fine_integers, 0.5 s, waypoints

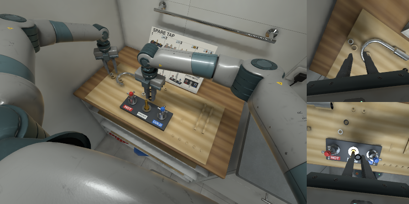R 497 218 148, 0 -1 -100, -10 -99 1, 22. L 625 555 85, -1 -1 -100, 56 -83 0, 38. Base. Head 24 56. Camera 121 34 739, 50 22 -84, 41 -91 0
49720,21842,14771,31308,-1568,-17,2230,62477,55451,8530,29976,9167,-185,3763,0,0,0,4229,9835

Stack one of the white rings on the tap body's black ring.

48841,24015,13532,31373,-1560,14,982,65188,59951,4946,28820,12449,8,3763,8,-4,-3,4221,9833
